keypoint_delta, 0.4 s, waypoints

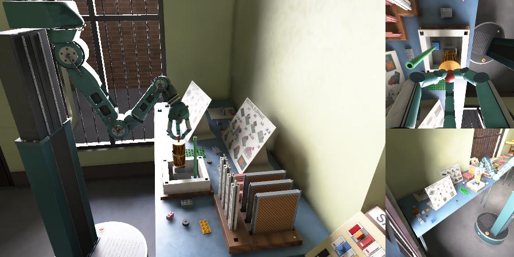R -65 553 1036, 0 100 0, -92 0 38, 15, tips 0 -15 151, 14 8 151, -14 8 151. Base. Camera 1565, 0 44 90, 100 1 0

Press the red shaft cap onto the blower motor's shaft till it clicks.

R500508500487500505513500495t500517490i477486485m523486484 B500500500
